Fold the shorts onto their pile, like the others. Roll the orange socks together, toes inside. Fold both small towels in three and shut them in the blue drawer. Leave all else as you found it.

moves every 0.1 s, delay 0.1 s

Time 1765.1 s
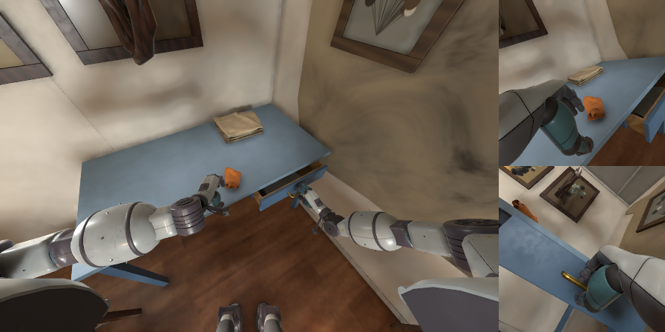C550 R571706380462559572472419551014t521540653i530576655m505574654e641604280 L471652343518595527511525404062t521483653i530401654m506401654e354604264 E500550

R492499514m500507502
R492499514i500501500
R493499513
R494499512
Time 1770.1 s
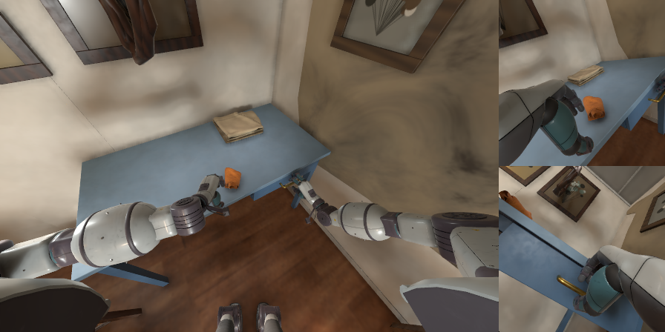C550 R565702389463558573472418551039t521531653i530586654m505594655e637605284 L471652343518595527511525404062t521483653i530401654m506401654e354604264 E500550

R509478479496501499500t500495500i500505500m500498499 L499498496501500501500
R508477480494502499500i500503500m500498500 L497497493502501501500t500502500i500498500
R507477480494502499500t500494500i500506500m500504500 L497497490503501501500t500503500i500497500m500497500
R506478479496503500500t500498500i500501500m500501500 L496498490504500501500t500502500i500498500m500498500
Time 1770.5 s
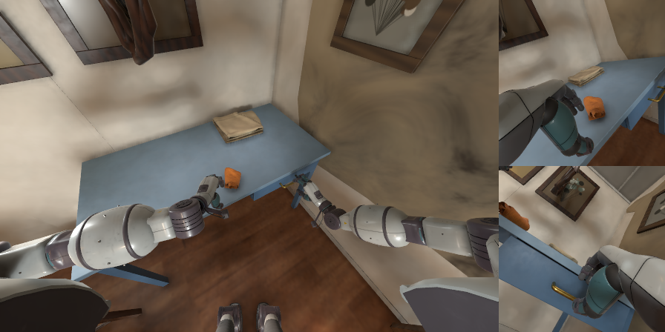C550 R569694381465562570472422556045t521526653i530591655m506591654e647597277 L470651342518594528510527404066t521485653i530399654m506399654e353604263 E500550

R505479480497503500500t500496500i500504500m500504500 L497500490504500501500t500505500i500496500m500496500
R503481481497504500500t501498500i500501500m500501500e515482486 L497500491504500502500t500502500i500498500m500499500
R502481484497504500500t501495500i500505500m500504500 L497500491504500502500t500504500i500496500m500496500
R501483485497504500500t500498500i500501500m500501500 L496500490504500501500t500501500i500499500m500499500
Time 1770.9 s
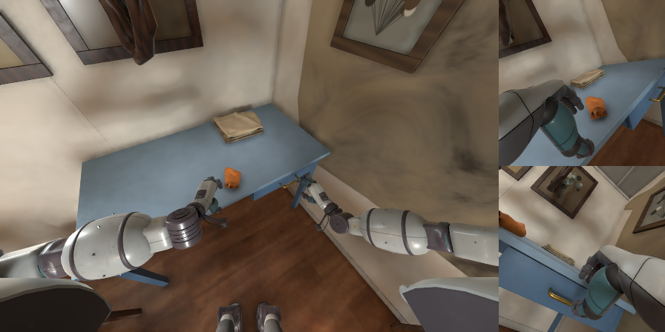C550 R571686373469566569475425561052t521522653i530594655m505595654e654590270 L469651338516593534509532406073t521489653i530396654m506396654e352604259 E500550

R500485486497503500500t500496500i500504500m500504500 L496500490504500501500t500504500i500496500m500495500
R498484487498503500500t500499500i500501500m500501500 L497499490504500501500t500501500i500499500m500499500
R498485488498503500500t500495500i500505500m500505500 L497500491504500501500t500505500i500495500m500496500
R497486488498504500500t500498500i500501500m500501500 L497500490503500501500t500502500i500499500m500499500
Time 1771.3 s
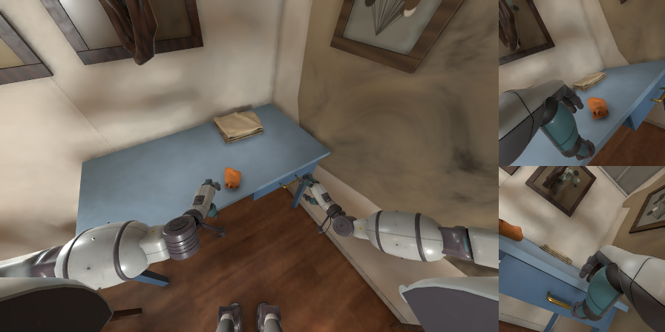C550 R571679368473569567478427565059t521519653i530598655m505598655e659584266 L467651335515591539509538408079t521491653i530393655m506392654e351603255 E500550

R497486488497504500500t500495500i500504500m500504500 L496500490503500501500t500505500i500496500m500496500
R496486487497504500500t500499500i500501500m500501500 L496499490504500501500t500501500i500499500m500499500
R495487487498503500500t500496500i500504500m500505500 L496500490504500501500t500504500i500496500m500495500
R495488487498503500500t500499500i500501500m500502500 L497500490504500501500t500501500i500498500m500498500e497498495
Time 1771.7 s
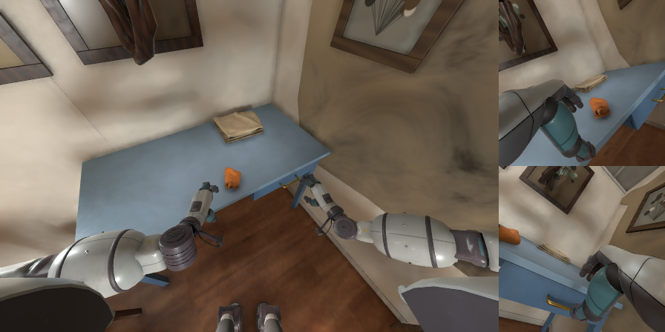C550 R570674363477571566482430569066t521515653i530601655m505601655e661581262 L466651331513589543508542410085t521495653i530389655m506389654e349603251 E500550

R495488488498504500500t500496500i500504500m500504500 L497500491504500501500t500505500i500495500m500495500
R494488489498504500500t500498500i500502500m500501500 L497501491504500501500t500502500i500499500m500499500
R493487489498504500500t500495500i500505500m500504500 L497500491504500501500t500505500i500496500m500496500
R492488489498503501500t500498500i500501500m500501500 L497500490503500501500t500502500i500498500m500498500
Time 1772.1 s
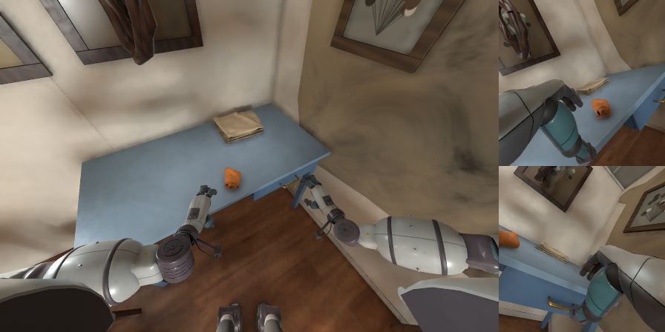C550 R568669357480573565485432572072t521512653i530604655m505604654e663579259 L464651327512587548508547412093t521499653i530386655m506385654e348602248 E500550

R492490489498503501500t500496500i500504500m500504500 L497500490503500501500t500505500i500495500m500495500
R491491490498504500500t500498500i500502500m501502500 L497500490504500501500t500501500i500498500m500498500
R490491491498504500500t500495500i500505500m501505500e499499503 L497500490504500501500t501504500i500496500m500496500
R488492491498503501500t500498500i500501500m500502500 L497500490504500501500t501502500i500498500m500498500
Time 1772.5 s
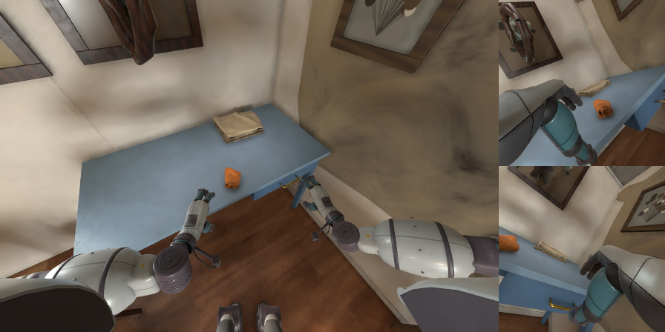C550 R565665353483575564490434575079t521508653i530608655m506608654e663578258 L463650323511584552507552415101t521503653i530381655m506381654e347602245 E500550

R488493492498503501500t500496500i500504500m500504500 L496500490503500501500t500505500i500495500m500495500
R489496492498503500500t500494500i500506500m500506500 L497501491503500501500t500507500i499497501m500493500
R494496496t500490500i500510500m500510500 Lt500507499i499494499m500493500
Rt500489500i500510500m500511500 Lm500495500
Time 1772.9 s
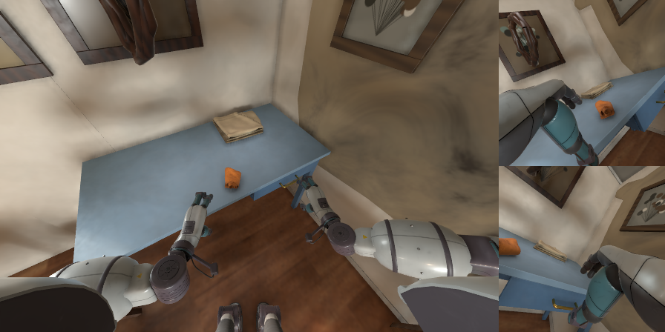C550 R560662350485577563493436577091t521502653i530614655m506614655e663579260 L462650320510582556506556417115t521510653i530375655m506375654e347601242 E500550

Rt500489500i500511500m500511500 Lt500501500
Rt501491499i499505501m500509500 L500500500
Ri499504499
hold
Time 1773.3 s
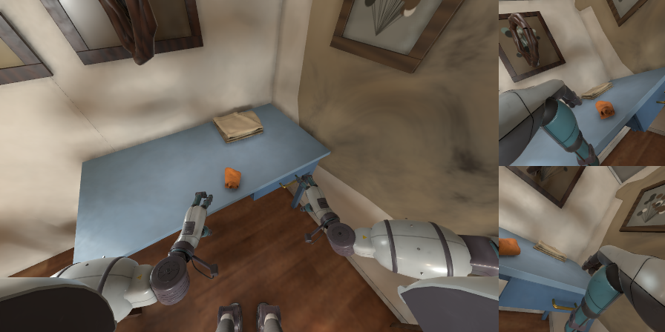C550 R560662350485577563493436577116t521490653i530626655m506626655e662579260 L462650320510582556506556417117t521513652i529378656m506372654e346601242 E500550

R500501499i500503499
R500502498 L501502500
hold
hold
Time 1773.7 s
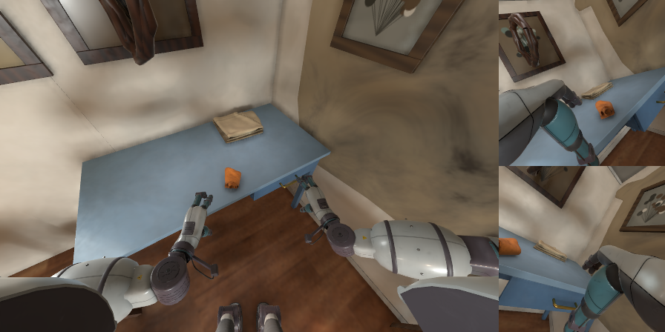C550 R560663350485577563493436577119t522488652i530628654m506628655e663579260 L462651320510582556506556417117t521512652i529378656m506372654e347601242 E500550

R500500500
hold
hold
hold
